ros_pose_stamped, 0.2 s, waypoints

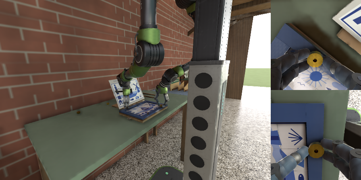R 211 -139 51, -1 -1 -100, -100 -9 1, 20, tips 0 -20 146, 12 16 147, -12 18 147. L 403 39 51, -1 0 -100, 57 -82 -1, 19, tips 0 19 146, 12 -18 147, -12 -17 147. Base. Camera -235 656 358, 65 -73 -21, -75 -66 -3
right_pose: {position: {x: 0.2106, y: -0.1395, z: 0.0509}, orientation: {x: 0.739, y: -0.674, z: 0.000, w: 0.008}}
right_gripper: {position: 0.0198}
right_thumb: {thumb_x: 0.0000, thumb_y: -0.0199, thumb_z: 0.1460}
right_index: {index_x: 0.0115, index_y: 0.0165, index_z: 0.1466}
right_middle: {middle_x: -0.0115, middle_y: 0.0175, middle_z: 0.1468}
left_pose: {position: {x: 0.4028, y: 0.0387, z: 0.0511}, orientation: {x: -0.954, y: -0.300, z: 0.006, w: 0.002}}
left_gripper: {position: 0.0194}
left_thumb: {thumb_x: 0.0000, thumb_y: 0.0188, thumb_z: 0.1461}
left_index: {index_x: 0.0115, index_y: -0.0180, index_z: 0.1468}
left_middle: {middle_x: -0.0115, middle_y: -0.0173, middle_z: 0.1469}
base: {forward: 0.0000, left: 0.0000, turn_left: 0.000}

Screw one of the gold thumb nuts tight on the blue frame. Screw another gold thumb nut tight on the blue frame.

right_pose: {position: {x: 0.2100, y: -0.1391, z: 0.0503}, orientation: {x: 0.777, y: -0.629, z: -0.004, w: 0.004}}
right_gripper: {position: 0.0007}
right_thumb: {thumb_x: 0.0000, thumb_y: 0.0023, thumb_z: 0.1350}
right_index: {index_x: 0.0115, index_y: -0.0002, index_z: 0.1395}
right_middle: {middle_x: -0.0115, middle_y: 0.0001, middle_z: 0.1397}
left_pose: {position: {x: 0.4024, y: 0.0395, z: 0.0495}, orientation: {x: -0.934, y: -0.358, z: -0.002, w: 0.001}}
left_gripper: {position: 0.0009}
left_thumb: {thumb_x: 0.0000, thumb_y: -0.0022, thumb_z: 0.1351}
left_index: {index_x: 0.0115, index_y: -0.0010, index_z: 0.1398}
left_middle: {middle_x: -0.0115, middle_y: -0.0023, middle_z: 0.1399}
base: {forward: 0.0001, left: 0.0000, turn_left: 0.000}
